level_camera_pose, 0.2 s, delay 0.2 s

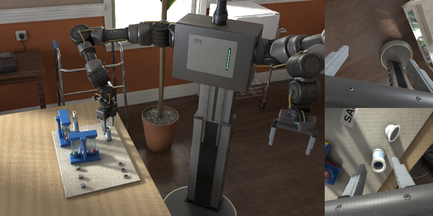R -234 1001 1465, 0 100 1, 47 0 88, 49. L 454 713 962, 0 100 0, -92 0 39, 110. Base. Camera 1091, 2 52 86, 100 -4 0
R442750616500600501547500588049 L613678490500600500408500539110 B500500500

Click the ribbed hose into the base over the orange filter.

R442760616500600500547500588049
